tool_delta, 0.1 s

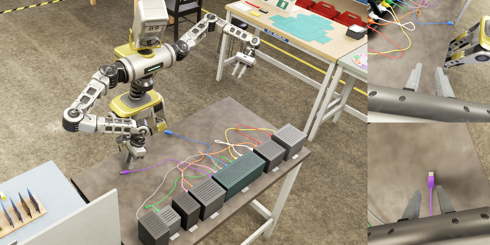R -159 1227 1116, -26 95 -17, -51 1 86, 33. L 378 1062 1673, -44 71 -56, -78 1 63, 29. Base. Camera 1289, 5 65 76, 100 -8 0

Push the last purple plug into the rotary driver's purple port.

R499503506500500501500 L500500500 B500500500
